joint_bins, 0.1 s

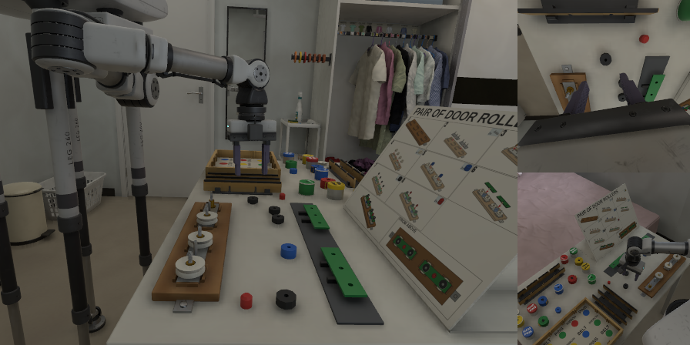R joints 78 100 -88 129 -84 85 -68, 612 -94 94, 4 -3 -100, 88 48 2, 56. Torso joints 557. Base. Camera 792 -794 274, -22 94 -25, 97 23 4

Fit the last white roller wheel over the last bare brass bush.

114 129 128 126 128 128 135 131 128 128 128 128
